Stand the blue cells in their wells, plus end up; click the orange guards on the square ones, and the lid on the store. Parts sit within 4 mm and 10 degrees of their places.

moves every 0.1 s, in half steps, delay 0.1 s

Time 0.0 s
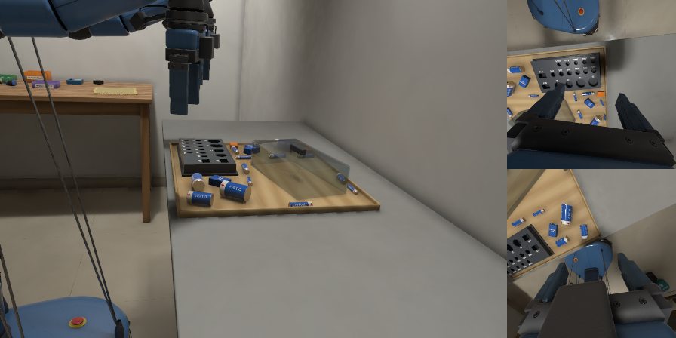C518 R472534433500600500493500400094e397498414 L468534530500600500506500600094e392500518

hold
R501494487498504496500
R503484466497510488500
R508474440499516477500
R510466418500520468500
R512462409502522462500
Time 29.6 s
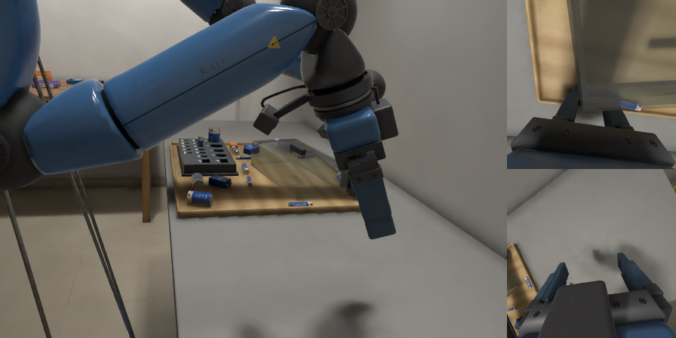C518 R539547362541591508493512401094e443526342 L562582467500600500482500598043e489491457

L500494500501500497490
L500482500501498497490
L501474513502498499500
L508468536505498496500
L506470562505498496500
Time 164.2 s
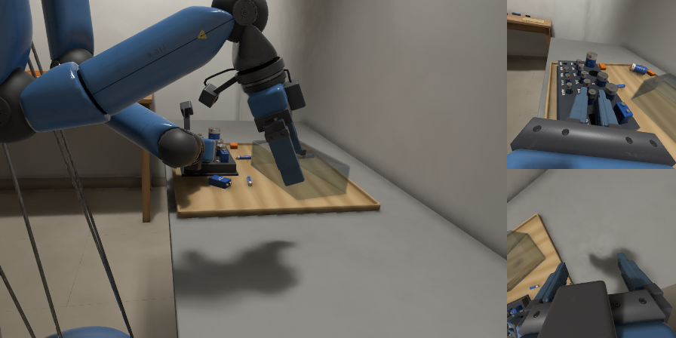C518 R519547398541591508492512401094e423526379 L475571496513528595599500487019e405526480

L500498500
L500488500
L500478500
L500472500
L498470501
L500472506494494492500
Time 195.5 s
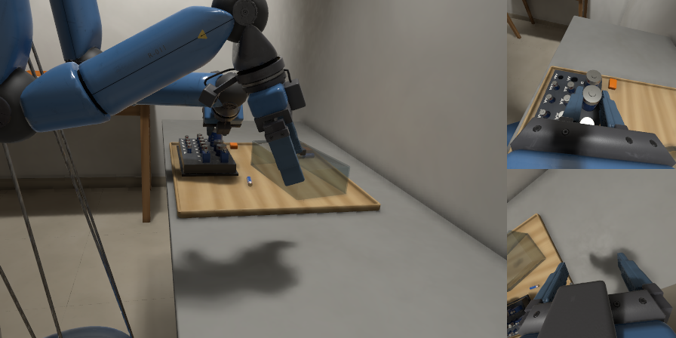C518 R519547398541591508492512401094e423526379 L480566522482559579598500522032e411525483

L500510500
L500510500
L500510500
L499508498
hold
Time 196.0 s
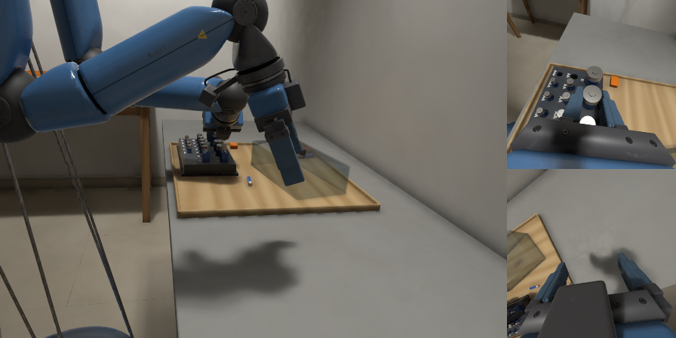C518 R519547398541591508492512401094e423526379 L480569522482559579598500522032e412525483

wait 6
L499498498500500500510
L499498498500500500505
hold
hold
hold
hold
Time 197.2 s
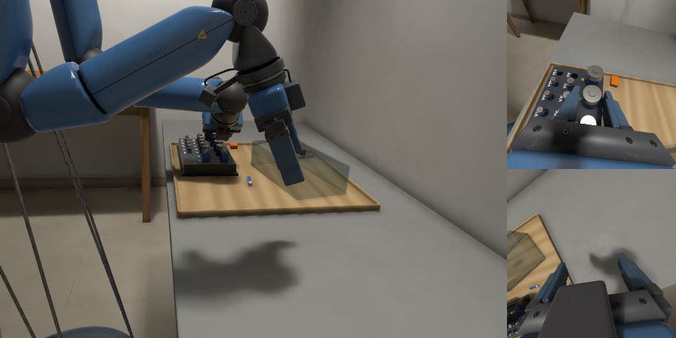C518 R519547398541591508492512401094e423526379 L480569522482559579598500522037e411525483

L500498500
L498490501
L498482501
L500480500
L500480500
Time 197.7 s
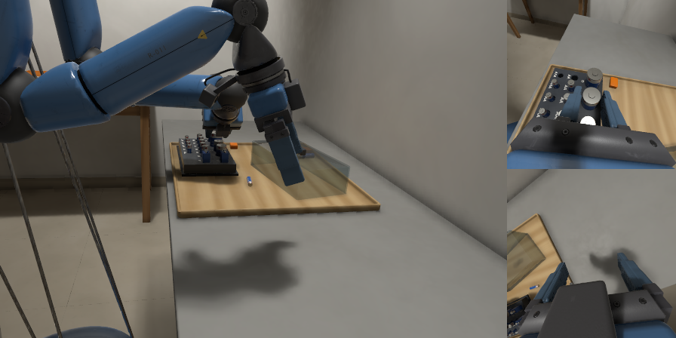C518 R519547398541591508492512401094e423526379 L480566522482559579598500522037e411525483

L500480500
L503480501499498498500
L509482501498494494500
L515484500496490491500
L522488500494486490500
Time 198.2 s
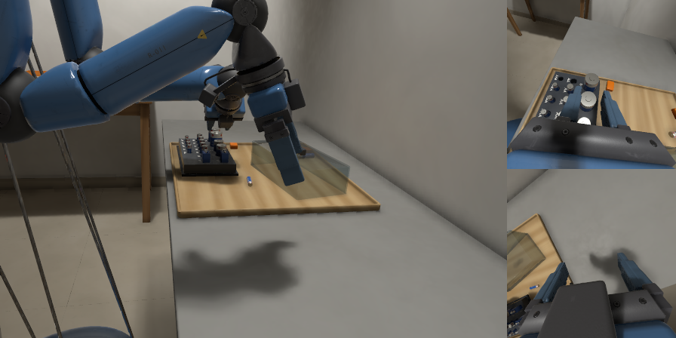C518 R519547398541591508492512401094e423526379 L481561522482560578597498525037e412525483

L529490501491482484500
L538490502489476479500
L550488505487468473500
L567488509482458466500
L578490511480450461500
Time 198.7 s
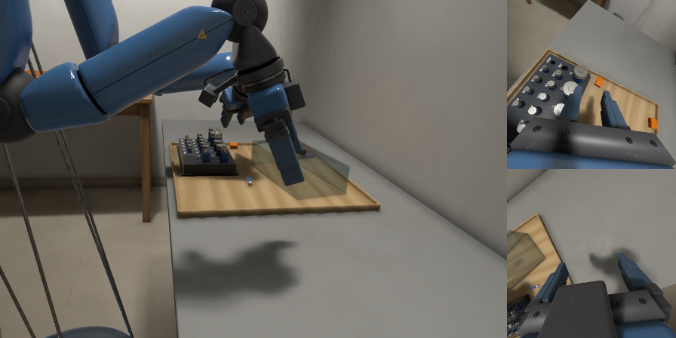C518 R519547398541591508492512401094e423526379 L492558523478572566586483548037e423523483

L581492512478446462500
L581496514478446462500
L580500515478446462500
L577504514478446462500
L576512512476446462500
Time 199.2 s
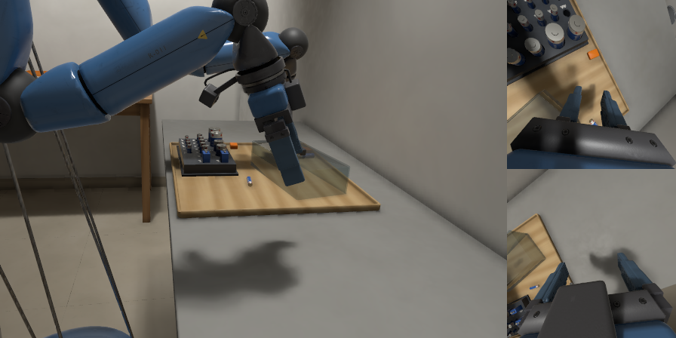C518 R519547398541591508492512401094e423526379 L514558526481591538541473587037e446513491

L575520508476446462500
L572528503476444462500
L570536497476446462500
L564542493477450464500
L552546489481460469500
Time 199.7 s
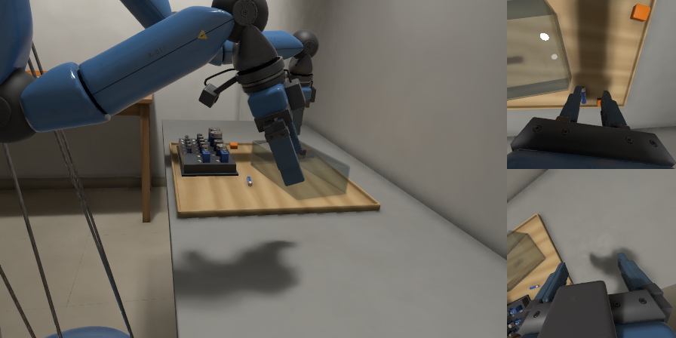C518 R519547398541591508492512401094e423526379 L535565528502599511484490598037e456504499

L531544491490476480500
L512536493496490491500
L502518495
L499506498501500497500
hold
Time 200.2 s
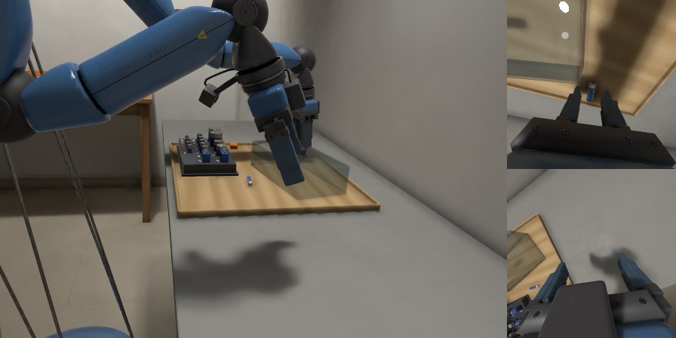C518 R519547398541591508492512401094e423526379 L541573526513599504468500595037e457502501

hold
hold
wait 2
L500508500500500500485
L500518500
L500524500
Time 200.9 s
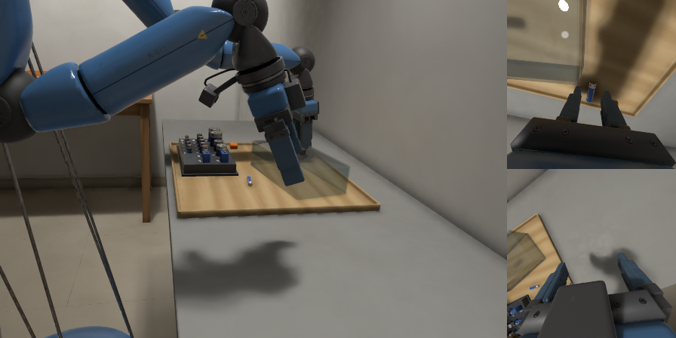C518 R519547398541591508492512401094e423526379 L541574526513599505468500595037e457503501

L498526501498498501500
L498522501
L501516502
L500512500
L500506500
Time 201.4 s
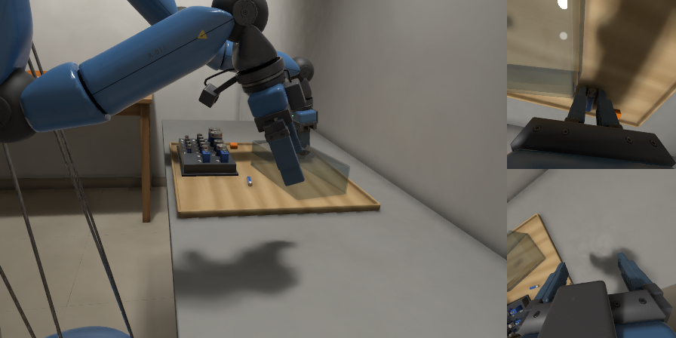C518 R519547398541591508492512401094e423526379 L541581526513599504467500594022e459501502

L500502500
hold
hold
L500500500500500500478
hold
hold
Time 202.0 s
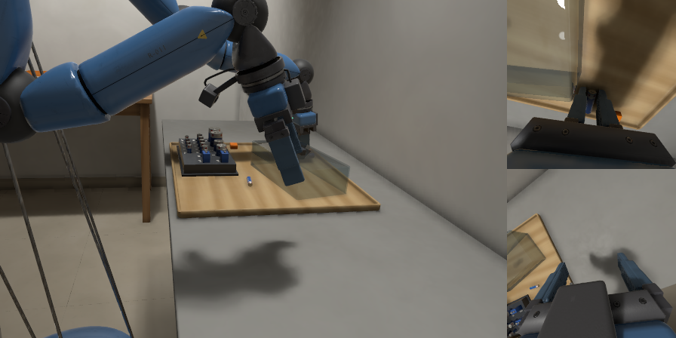C518 R519547398541591508492512401094e423526379 L541582526513599504467500594020e460500502

hold
hold
hold
L497490499
L493478499497498499500
L478470500489490500500
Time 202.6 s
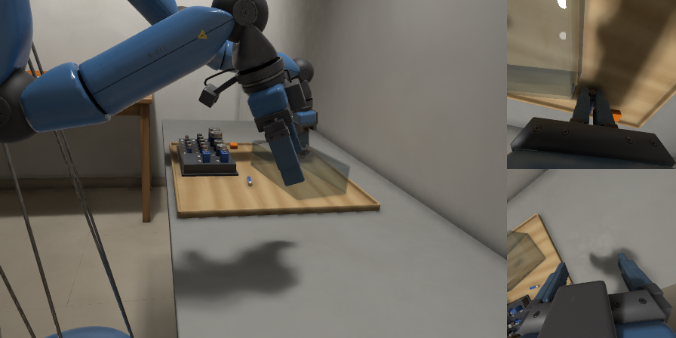C518 R519547398541591508492512401094e423526379 L540580526513599504467501594013e459501502

L458466502477476503500
L438466502466466506500
L428464499456462508500
L423462497451460507500
L422460495448460506500
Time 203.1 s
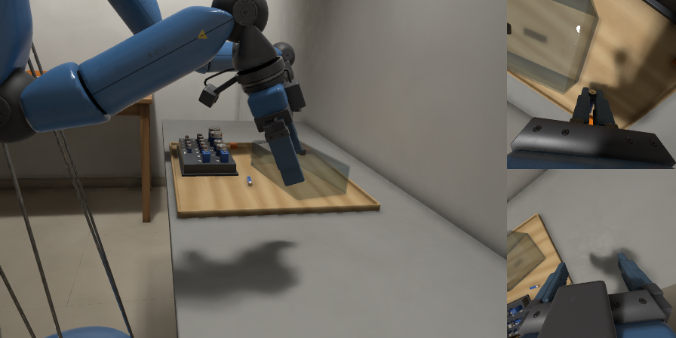C518 R519547398541591508492512401094e423526379 L526571526512597479442524578013e448509505

L423462497448460506500
L424460499448460506500
L424462499448460504500
L425464501448458504500
L428466504448458506500
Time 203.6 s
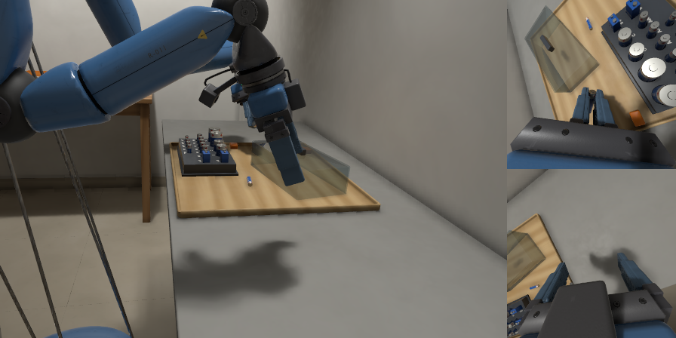C518 R519547398541591508492512401094e423526379 L507561526522581445420547538013e431516509

L431468505448458506500
L434474508450456505500
L435480510449456508500
L437484511449458508500
L440490512450458510500
